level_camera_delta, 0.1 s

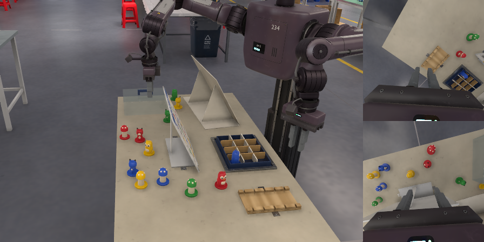R -120 576 1390, 1 100 0, -1 0 100, 56. L 358 528 888, 0 100 1, -67 -1 74, 20. Base. Camera 840, 1 46 89, 100 -3 0

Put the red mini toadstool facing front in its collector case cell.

R454542519500496501500 L500500500 B500500500
